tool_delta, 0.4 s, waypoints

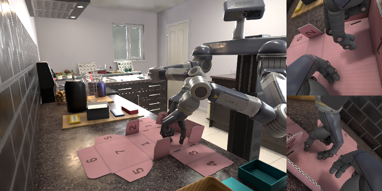R 153 284 766, -13 99 -10, -77 -17 -62, 43, tips 15 17 125, 24 75 126, 7 75 125, -10 40 66, -21 39 60. L 120 330 659, 10 99 -6, 85 -12 -51, 32, tips 15 -24 124, 23 -70 125, 7 -71 125, -10 -40 66, -22 -39 60. Base. Camera 350, 0 22 98, 100 2 0

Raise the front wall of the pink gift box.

R495498540529500500489t501510499i500500500m500500500r500501500l500499500 L501501507498500500503t500500500i501495501m499499501r499500500l500500500 B500500500
